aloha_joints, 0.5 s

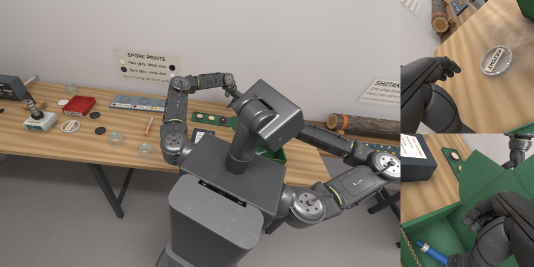R joints 101 45 -88 133 78 -64 45, 395 -34 169, -1 0 -100, 65 76 0, 43, tips 12 11 104, 18 68 107, 3 65 106, -11 67 103, -24 66 93. L joints 100 35 -106 67 125 -51 -40, 642 146 121, 2 -4 -100, -49 87 -4, 81, tips 13 19 98, 18 -102 95, 3 -105 94, -11 -107 91, -25 -103 73. Torso joints 664. Base. Camera -281 -18 784, 65 27 -71, 46 -88 9
[1.738, 0.613, -1.842, 1.172, 2.187, -0.895, -0.698, 1.00, 0.013, 0.019, 0.098, 0.018, -0.102, 0.095, 0.003, -0.105, 0.094, -0.011, -0.107, 0.091, -0.025, -0.103, 0.073, 1.761, 0.785, -1.529, 2.323, 1.355, -1.119, 0.783, 0.53, 0.012, 0.011, 0.104, 0.018, 0.068, 0.107, 0.003, 0.065, 0.106, -0.011, 0.067, 0.103, -0.024, 0.066, 0.093, 0.664, 0.000, 0.000, 0.000]

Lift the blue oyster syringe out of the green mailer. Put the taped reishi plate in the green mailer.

[1.665, 0.284, -1.871, 0.948, 2.201, -0.801, -0.636, 1.00, 0.013, 0.028, 0.092, 0.018, -0.106, 0.093, 0.003, -0.107, 0.094, -0.011, -0.107, 0.090, -0.025, -0.103, 0.073, 1.595, 0.814, -1.634, 2.211, 1.190, -0.976, 0.634, 0.55, 0.012, 0.011, 0.104, 0.018, 0.068, 0.106, 0.003, 0.068, 0.105, -0.011, 0.069, 0.102, -0.023, 0.070, 0.092, 0.663, 0.000, 0.000, 0.000]
